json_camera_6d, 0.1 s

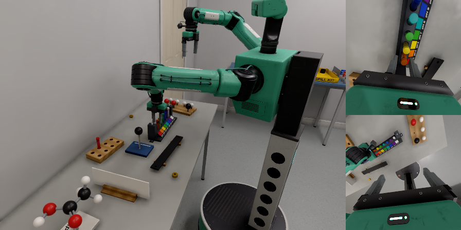R 101 -368 1280, -1 89 45, 60 -35 72, 110. L -96 38 1318, -2 89 45, 95 16 -28, 32. Base. Camera 722, 2 -89 -45
{"right": {"position": [0.101, -0.368, 1.280], "rotation": [-0.799, -0.281, 0.531, 0.601, -0.353, 0.717], "gripper": 0.110}, "left": {"position": [-0.096, 0.038, 1.318], "rotation": [0.321, -0.424, 0.847, 0.947, 0.164, -0.276], "gripper": 0.032}, "base": [0.000, 0.000, 0.000]}

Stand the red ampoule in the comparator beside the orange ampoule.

{"right": {"position": [0.102, -0.368, 1.279], "rotation": [-0.799, -0.282, 0.531, 0.601, -0.352, 0.718], "gripper": 0.110}, "left": {"position": [-0.112, 0.010, 1.292], "rotation": [0.320, -0.424, 0.847, 0.947, 0.163, -0.277], "gripper": 0.032}, "base": [0.000, 0.000, 0.000]}
